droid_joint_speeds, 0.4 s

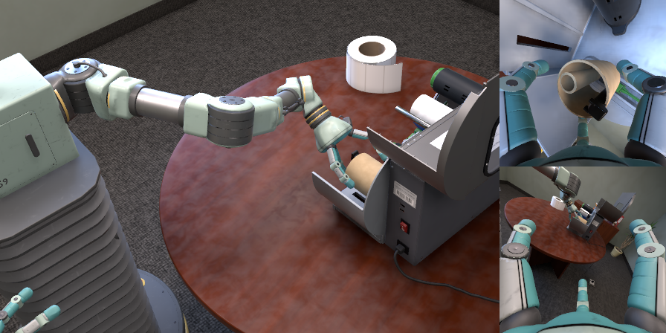R joints 106 45 -122 81 -3 77 140, 537 -108 346, -10 99 -7, 99 10 -1, 142, tips 0 -82 147, 71 41 147, -71 41 147. L joints 91 23 112 91 104 112 -102, 490 643 135, 82 6 -57, 28 83 48, 111, tips 0 64 147, 55 -32 146, -55 -32 147. Torso joints 302. Camera 1217 -121 1185, -61 39 -69, 61 78 -10

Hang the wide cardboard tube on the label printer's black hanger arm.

[0.00, 0.00, 0.00, 0.00, 0.00, 0.00, 0.00, 0.00, 0.000, 0.000, 0.000, 0.000, 0.000, 0.000, 0.000, 0.000, 0.000, 0.30, 0.20, -0.04, 0.41, -0.58, 0.39, -0.67, 0.12, 0.000, 0.017, 0.000, 0.014, -0.010, 0.000, -0.014, -0.009, 0.000, 0.001]
